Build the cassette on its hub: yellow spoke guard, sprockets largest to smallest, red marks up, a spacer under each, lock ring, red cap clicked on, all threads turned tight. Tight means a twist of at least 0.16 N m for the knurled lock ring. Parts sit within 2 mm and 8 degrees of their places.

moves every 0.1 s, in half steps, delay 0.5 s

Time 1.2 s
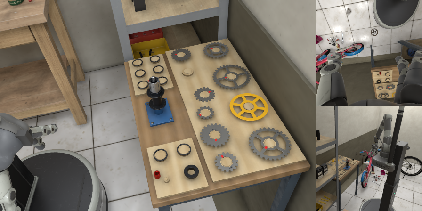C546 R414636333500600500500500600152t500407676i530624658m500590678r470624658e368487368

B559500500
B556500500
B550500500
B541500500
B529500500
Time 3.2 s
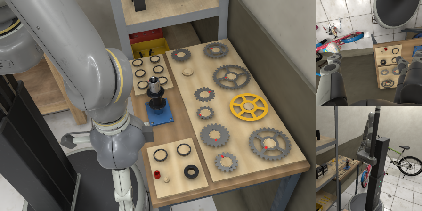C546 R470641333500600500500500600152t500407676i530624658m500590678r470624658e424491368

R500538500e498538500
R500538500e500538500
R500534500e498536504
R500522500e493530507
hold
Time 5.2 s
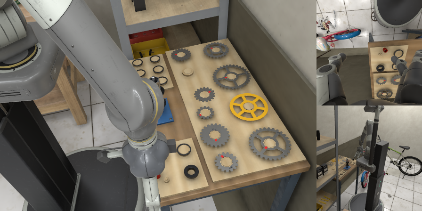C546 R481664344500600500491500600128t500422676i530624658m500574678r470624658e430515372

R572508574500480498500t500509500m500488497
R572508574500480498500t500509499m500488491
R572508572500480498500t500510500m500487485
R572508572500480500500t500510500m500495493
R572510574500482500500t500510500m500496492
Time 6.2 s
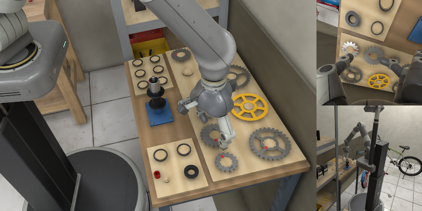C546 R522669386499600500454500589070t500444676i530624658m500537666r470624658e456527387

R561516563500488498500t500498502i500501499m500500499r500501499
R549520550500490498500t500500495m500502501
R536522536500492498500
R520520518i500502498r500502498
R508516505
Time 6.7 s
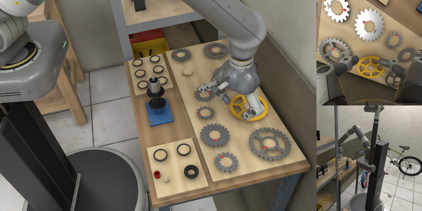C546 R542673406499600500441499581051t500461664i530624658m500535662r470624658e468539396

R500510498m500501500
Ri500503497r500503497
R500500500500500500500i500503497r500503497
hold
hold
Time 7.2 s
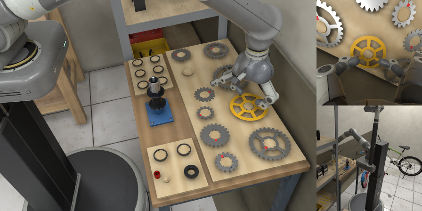C546 R554678418500600500434500575048t500463660i530623659m500535661r470623659e476551403

R498500500
hold
hold
hold
R500510498502500502500
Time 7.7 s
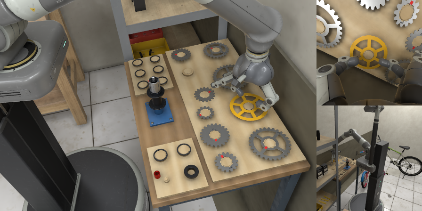C546 R554680418500600500434500575050t500462660i530622659m500535661r470622659e476551403

R500522498504500502500
R500528498504500502500
R500524498
R500516498
R500512500
R500506500
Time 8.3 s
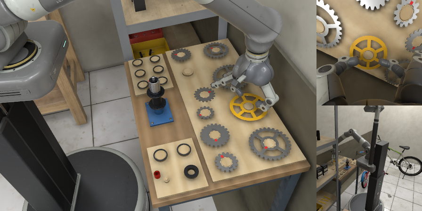C546 R554680418499600501434499575050t500462660i530622659m500535661r470622659e477552403

hold
hold
R500502500t500505498i500502498m500496498r500502498
Rm500495498
Rt500500499m500495499
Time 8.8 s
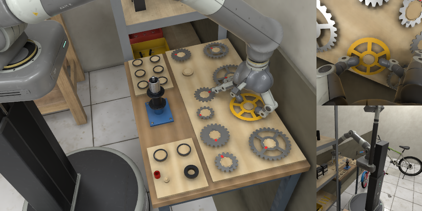C546 R554686418498600502434497575050t500462660i530622659m500535661r470622659e478557402

Rt500500501m500499500
Rt500501500i500499500m500498499r500499500
Ri500496503r500496503
R500500498t500503499i500495504m500497499r500495504
R498496500i500497502r500497503
R500488500i500499501r500499501
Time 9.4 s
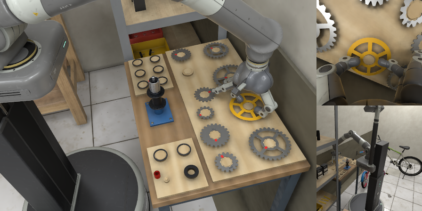C546 R554686418498600502434497575044t500465658i530621660m500533660r470621660e478557402

R500480500t500504499m500495499
R500474500r500499501
R500472500i500501499
R500474500
R500486500
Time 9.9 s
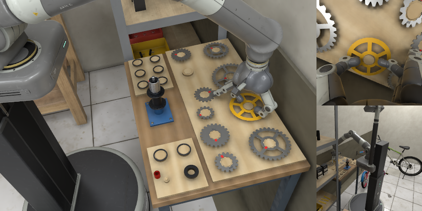C546 R554686418498600502434497575043t500465658i530613667m500532660r470613667e478557402

R500496500i500498501
Ri500497502
hold
R498498500i500496502
R496490502498500500500
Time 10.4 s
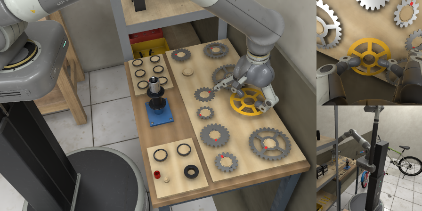C546 R554679418498600502434497575043t500466658i530612667m500532660r470613667e476552402

R488476501496500498500
R464462502i500496502
R437450503
R413442504
R395438506
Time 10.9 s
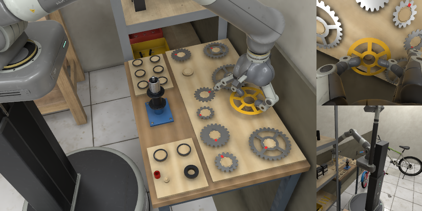C546 R554679418498600502434497575043t500466658i530609669m500532660r470613667e476552402

R386438508
R386438508
R387438506
R384440507
R383444507502502502500
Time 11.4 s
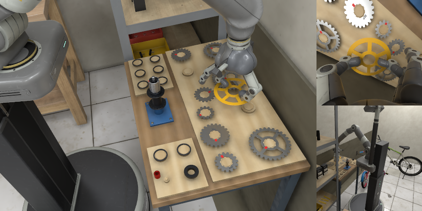C546 R538666419500600501434500575043t500466658i530603672m500532660r470613667e467535401

R383454507
R388474508
R403496507
R431520504
R459534504502502504500
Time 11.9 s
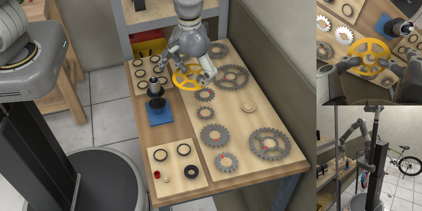C546 R506649421501600501434500575043t500466658i530603672m500532660r470613667e442510402

R484534502
R496524500
R498510500
R498502500
hold
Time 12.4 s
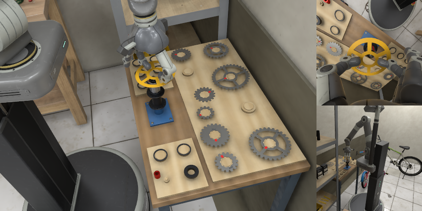C546 R480647422500600501435499576042t500466658i530603672m500532660r470613667e422499407

hold
hold
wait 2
R502502500
R504504500
R504506500
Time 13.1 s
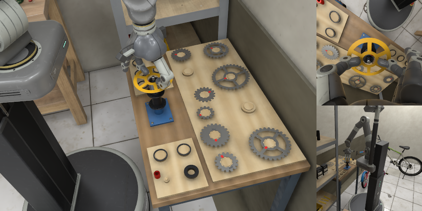C546 R479652422499600502436498576042t500466658i530603672m500532660r470613667e426501406

R502506500
R500508500
R500510500
R500512500
R500510500
R500510500
R500510500
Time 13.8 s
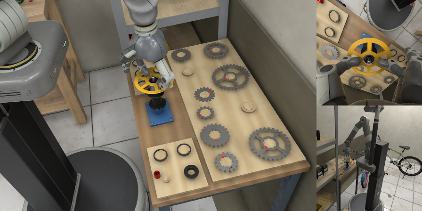C546 R480653423499600502436498577042t500466658i530603672m500532660r470613667e428502406

R500510500
R500508500
R500508500
R500510500
R500510500
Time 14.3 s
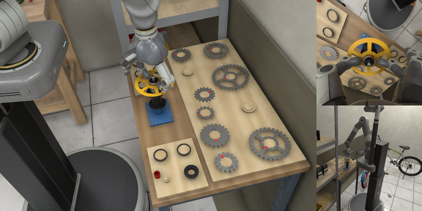C546 R480656422499600502436498577042t500466658i530603672m500532660r470613667e430503405

R500510500
R500510500e509504507
R500510500
R500510500
R500510500
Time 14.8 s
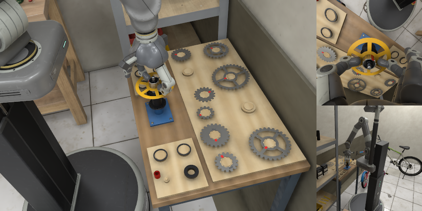C546 R480658422499600502436498577042t500466658i530603672m500532660r470613667e433504405

R500506500
R500502500
hold
hold
Rt500501500m500497499
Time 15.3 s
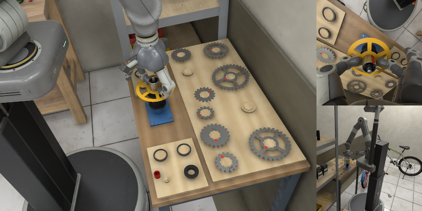C546 R480661422499600502436498577042t500466658i530603672m500532660r470613667e436505406

Rt500499500m500499500
Rt500498500m500502500
Rt500497500m500503501
Rt500496501m500504502
hold
Ri500507496r500504497
R500498502t500499501i500514491r500508494
R500492502i500515490m500500499
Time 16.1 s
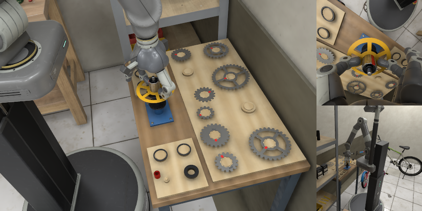C546 R480662422499600502436498576043t500465658i530603672m500532660r470613667e436506406

R498482500498500498500t500501500i500514490r500506495
R493466493496496498500i500509493r500505496
R483448486498490500500i500506495r500505496
R485458458500478500500r500505496
R495494421500464500500i500503497
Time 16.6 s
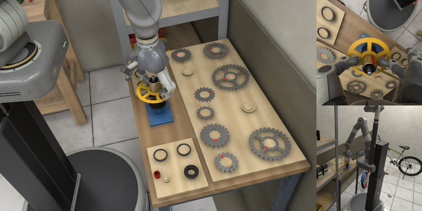C546 R480662423499600502436498577050t500462659i530609669m500536662r470616665e436506406

R513526397500458502500
R534544393500462502500
R545552398500470500500t500501500i500502498m500498500
R553556405500476500500t500503499i500499500m500495498r500496503
R555556418t500501500i500503497m500498500r500499500
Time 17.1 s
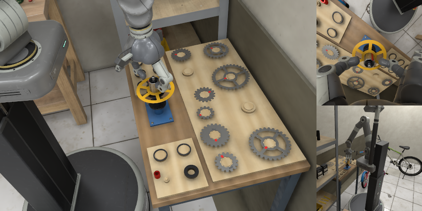C546 R477653418501600500429501570049t500463659i530622659m500535661r470623659e425500405

R557556436498508498500t500502500i500502498m500496499r500497502
R551554459498520498500t500500499i500505496m500502500r500503497
R539550478498522500500i500505496r500503498
R525540491498516498500
R512528497
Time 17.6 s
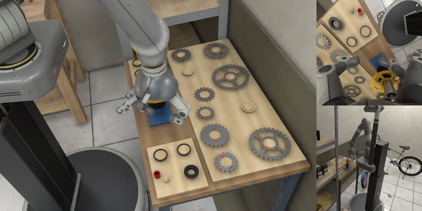C546 R486664390499600501410499543047t500463659i530621660m500534661r470624658e435511386

R502514500i500502498
R500504500498500500500
R500500500
hold
hold
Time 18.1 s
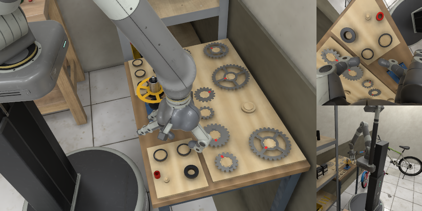C546 R498678380499600501415499553046t500464658i530623659m500534660r470625656e448524378

hold
hold
hold
R500510500
R502522500
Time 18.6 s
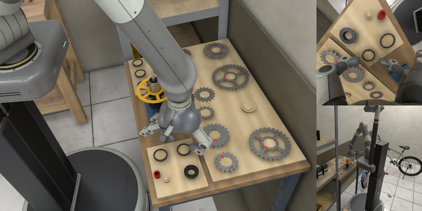C546 R498680380500600500416500554046t500464658i530625657m500534660r470625657e449525379

R502526500
R502524500
R500518500
R500512500
R500506500
R500502500
hold
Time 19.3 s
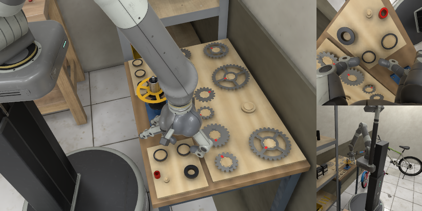C546 R499684380500600500416499554046t500464658i530625657m500534660r470625657e452528378

Rt500503500m500496500
Rt500506501m500493500
Rt500501500i500498502m500497499r500498502
Rt500504500i500499500m500497500r500499500
Rt500505500i500499500m500495500
Ri500501499m500495500
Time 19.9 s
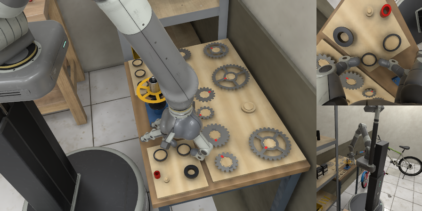C546 R499687380500600500416500554046t500464658i530625657m500534660r470625657e454530378

Rt500500499m500499500r500503497
Rt500501498i500500501m500497498r500504496
Rt500502498i500494505m500495497r500502499
R500498500i500493506m500495498r500499501
R500494500i500493506r500498502
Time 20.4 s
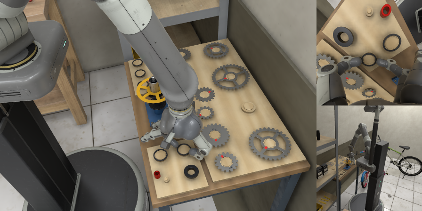C546 R499687380500600500416500554037t500469658i530623658m500529660r470622660e454530378

R500488500t500503500i500492506r500497503
R500482500i500493505m500496499
R500478500r500498502
R500476500t500503499i500495503r500498501
R500478498
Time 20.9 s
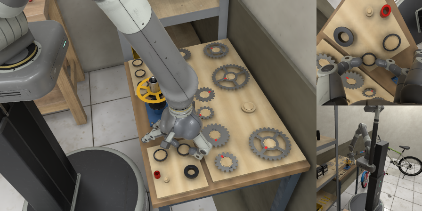C546 R499686380500600500416500554033t500470657i530620661m500526659r470620662e454530378

R500484500i500496503m500496499r500499500e493488507
R500492500
hold
hold
R498490500
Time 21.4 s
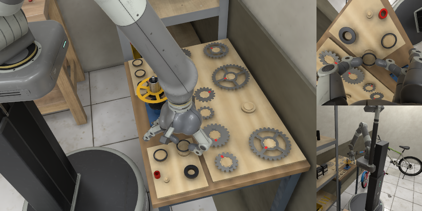C546 R499681380500600500416500554032t500470658i530611667m500526659r470614666e451526379

R496474504500496500500
R485456510500484500500
R472440521500472500500
R460424536500466500500
R454418553500468500500e423440522
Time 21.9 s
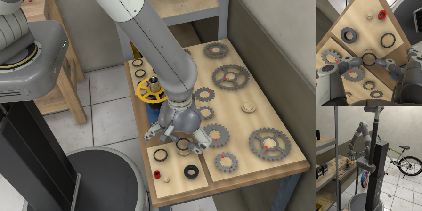C546 R499679380500600500416500554031t500471658i530608670m500526660r470609669e450525379

R456422574500486502500e430444534
R464430591502506502500
R473440602502522502500
R474448604502530502500
R477466598502530500500
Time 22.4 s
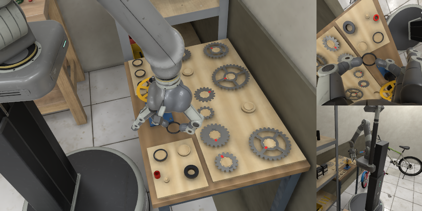C546 R492663386501600500406501534031t500471658i530608670m500526660r470609669e438514383

R480486586502528500500
R487514559502520502500
R495536530502510502500
R499536512
R500522504
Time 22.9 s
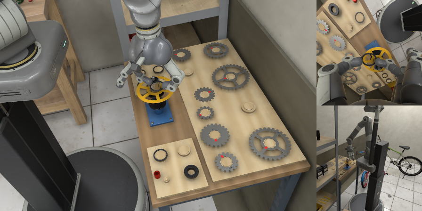C546 R483646411501600499411501546031t500471658i530608670m500525660r470609669e422501398

R498510502
hold
hold
hold
hold
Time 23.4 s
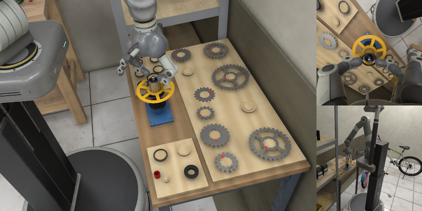C546 R480651423499600500418500557031t500471658i530608670m500525660r470609669e426501403

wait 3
R500502498
R500506498
R500508500
R500510500
R500510500
R500510500
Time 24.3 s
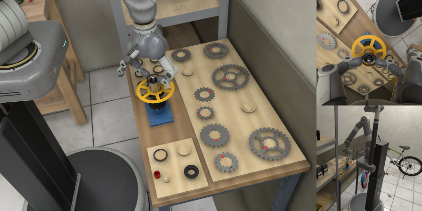C546 R480652423500600500418500557031t500471658i530608670m500525660r470609669e427502403

R500510500
R500510500
R500510500
R500510500
R500510500
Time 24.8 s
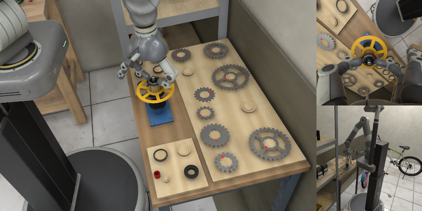C546 R480655423500600500418500557031t500471658i530608670m500525660r470609669e429503402

R500510500
R500510500
R500510500
R500510500
R500510500
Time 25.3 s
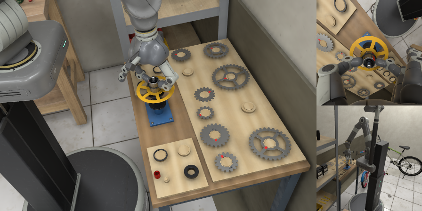C546 R480657423500600500418500557031t500471658i530608670m500525660r470609669e432504402

R500510500
R500508500
hold
hold
hold
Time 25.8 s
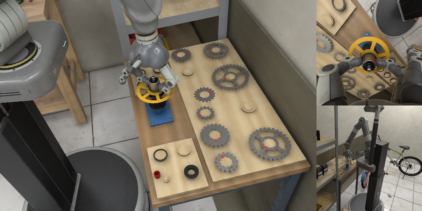C546 R480660423499600500418500557031t500471658i530608670m500525660r470609669e435506402

Rt500502499m500498499r500503498
Rt500501500m500499500r500501500
Rt500498500m500502500
Rt500497500m500503500
Rt500495501m500505500r500499501
Rt500494500i500505497m500507500r500504498
Ri500510493r500509493
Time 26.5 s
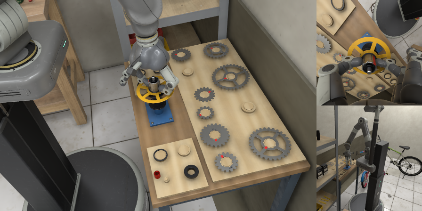C546 R480662423500600500418500557031t500471658i530608670m500525660r470609669e436506402

Ri500512491r500509493
Ri500510492r500510492
Ri500508493
Rr500509493
R500498500i500503497
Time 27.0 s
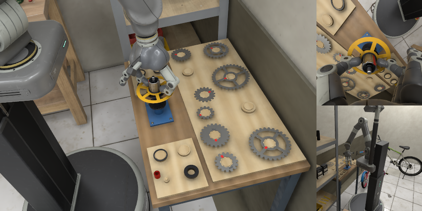C546 R480662423500600500418500557041t500466658i530611668m500531660r470611668e436506402

R500492500
R500480500r500502498
R505466509500502500500
R519454524500504500500r500502498
R546468539500504500500r500503497
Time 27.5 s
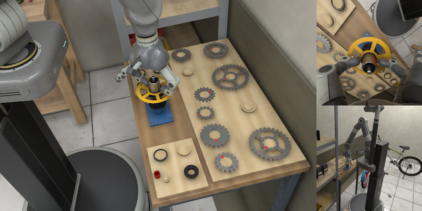C546 R480662423500600500418500557046t500464658i530623658m500533660r470622659e436506402

R581500553500504500500
R604528558500504500500
R613538553
R611540549500502498500
R612540547
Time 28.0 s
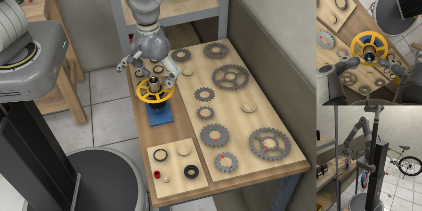C546 R483653426500600500419500558046t500464658i530624657m500534660r470622659e431503403

R612542547
R612544547
R604542546
R594540541500498498500
R577536533
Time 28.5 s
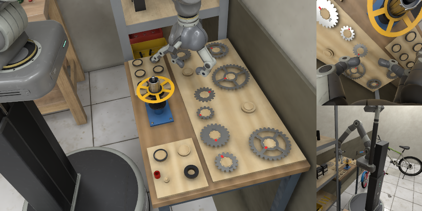C546 R512661441499600500421499561046t500464658i530624657m500534660r470622659e452517407

R558534524
R537530514
R518524504
R504516500
hold
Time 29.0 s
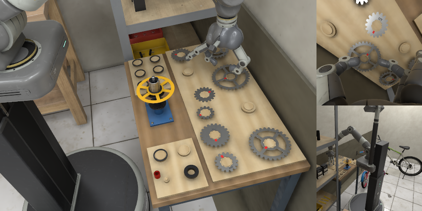C546 R540673453498600500420499560046t500464658i530624657m500534660r470622659e472540415

hold
hold
hold
hold
hold
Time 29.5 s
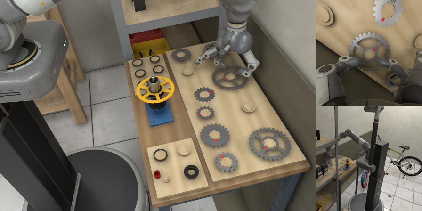C546 R547680456499600500420499560046t500464658i530624657m500534660r470622659e477551419

hold
R498510498502502496500
R494522497503502492500
R494524497503502490500
R496522500503502492500
R498516500
R500512500
R500506500
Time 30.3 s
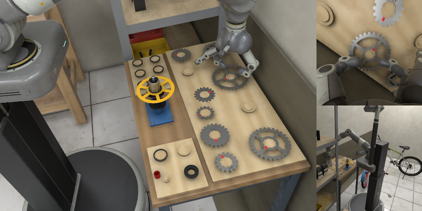C546 R547680456501600501421500561046t500464658i530624657m500534660r470622659e477551418

hold
hold
R500500500t500503500m500496500r500502498
Rt500504500m500495500
hold
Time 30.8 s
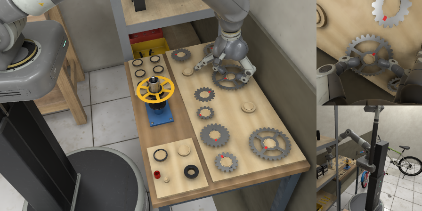C546 R546686456506600502421503562046t500464658i530624657m500534660r470622659e477551418

Rm500500501r500503497
Rt500503499i500498502m500498499r500502498
Rt500503499i500494505m500496498r500498502
Rt500503499i500493506r500495504
R500496500t500504499i500492506m500495499r500494505
R500488500i500492506r500494505
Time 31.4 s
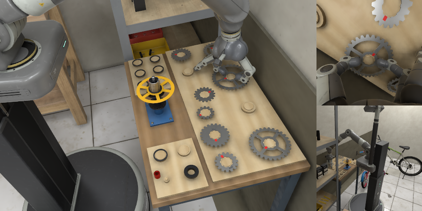C546 R546686456506600502421503562040t500467658i530624657m500530660r470621660e477551418

R500478500i500492506r500494504
R500472500i500492505r500496503
R500472498i500492505m500495498r500497502
R500476498i500492505r500496502
R500486500i500493504r500498501
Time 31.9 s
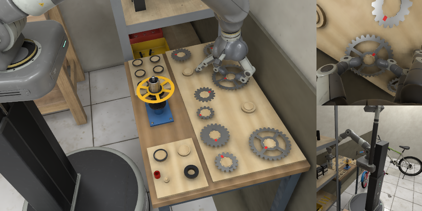C546 R546686456506600502421503562039t500467658i530618662m500530659r470617664e477551418

R500496500i500494503r500498501
Ri500496502r500495503
hold
R498498500500502502500
R496488498497502508500
